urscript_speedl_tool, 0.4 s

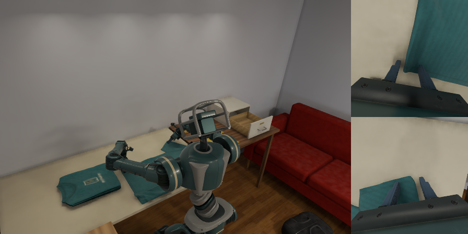R 4 1146 1754, -54 81 21, 38 1 92, 51. L -325 1149 1360, 0 100 1, 57 1 -82, 46. Base. Camera 1944, 2 46 89, 100 -5 0

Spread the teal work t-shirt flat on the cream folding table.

speedl(in_tool([-0.003, -0.017, 0.004, 0.00, 0.00, 0.00]), a=5) # right
rq_move(173) # right
speedl(in_tool([-0.001, 0.015, 0.002, 0.00, 0.00, 0.00]), a=5) # left
rq_move(182) # left
set_base([0.000, 0.000, 0.000])
